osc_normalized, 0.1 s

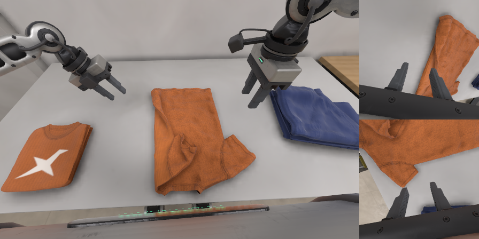R 358 -216 1012, -1 1 -100, 100 -4 -1, 45. L 475 195 941, 5 -42 -91, 11 -90 42, 44. Base. Head -4 55. Camera 112 -5 1274, 57 -4 -82, -7 -100 0

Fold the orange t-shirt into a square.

[0.000, 0.000, 0.000, 0.000, 0.000, 0.000, 0.19, 0.025, -0.006, -0.013, -0.016, -0.013, 0.000, 0.19, 0.000, 0.000, 0.000, 0.000, 0.000]
